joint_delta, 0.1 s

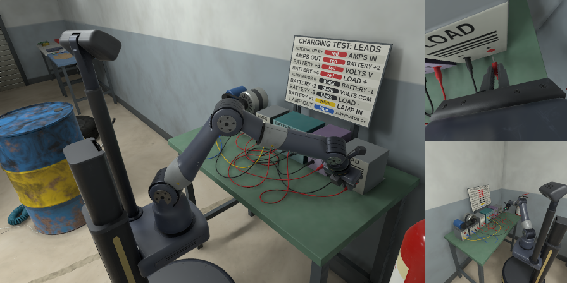R joints 42 46 60 24 53 -54, 583 -377 48, 49 0 -87, 0 -100 1, 11. Torso joints 398. Base. Camera -215 -815 723, 45 75 -48, 82 -56 -10

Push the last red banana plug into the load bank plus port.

R499502495499502502489 B500500500
